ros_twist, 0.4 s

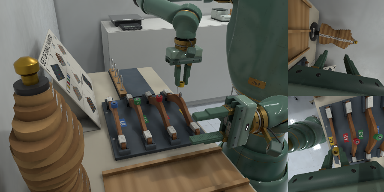R 332 -173 146, 0 0 -100, 94 -35 0, 20. L 540 78 189, 93 -36 0, 0 1 100, 52. Base. Camera 869 322 487, -53 -70 -49, -80 60 0

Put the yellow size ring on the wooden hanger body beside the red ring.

right_twist: {linear: {x: 0.000, y: 0.000, z: -0.055}, angular: {x: 0.00, y: 0.00, z: 0.00}}
right_gripper: {position: 0.012}
left_twist: {linear: {x: 0.000, y: 0.000, z: 0.000}, angular: {x: 0.00, y: 0.00, z: 0.00}}
left_gripper: {position: 0.052}
cmd_vel: {linear: {x: 0.000, y: 0.000}, angular: {z: 0.000}}
